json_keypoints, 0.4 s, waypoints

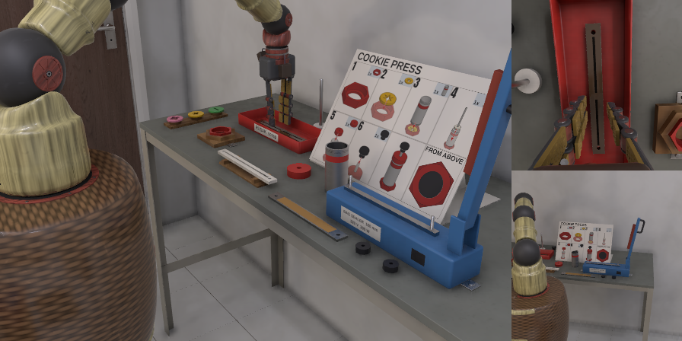R 730 381 866, 0 0 -100, -100 -7 0, 32. Base. Camera -62 -942 1385, 43 81 -40, 87 -49 -3
{"arm": {"points": [729.1, 381.7, 986.5, 755.6, 383.2, 866.6, 703.6, 379.8, 866.4]}, "base": [0.0, 0.0, 0.000]}

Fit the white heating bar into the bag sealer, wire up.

{"arm": {"points": [709.8, 365.9, 1036.0, 739.1, 367.5, 916.1, 681.2, 363.7, 915.9]}, "base": [0.1, 0.0, 0.000]}
